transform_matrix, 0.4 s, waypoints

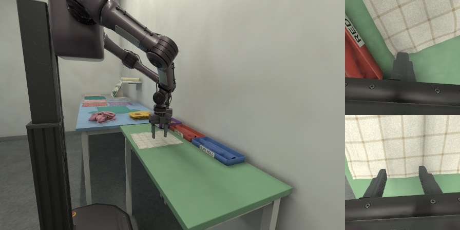R 404 -68 52, 0 0 -100, 100 1 0, 57. L 513 140 40, 0 0 -100, -89 45 0, 0. Base. Camera 74 -933 365, 41 89 -21, 91 -42 3
right matrix: -0.006 1.000 -0.005 0.404 1.000 0.006 -0.001 -0.068 -0.001 -0.005 -1.000 0.052; gripper: 0.057
left matrix: -0.454 -0.891 -0.002 0.513 -0.891 0.454 -0.002 0.140 0.003 0.001 -1.000 0.040; gripper: 0.000
base: 0.000 0.000 0.000

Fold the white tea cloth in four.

right matrix: -0.006 1.000 -0.005 0.404 1.000 0.006 -0.002 -0.068 -0.002 -0.005 -1.000 0.052
left matrix: -0.292 -0.956 -0.001 0.478 -0.956 0.292 -0.003 0.134 0.003 0.000 -1.000 0.057; gripper: 0.040
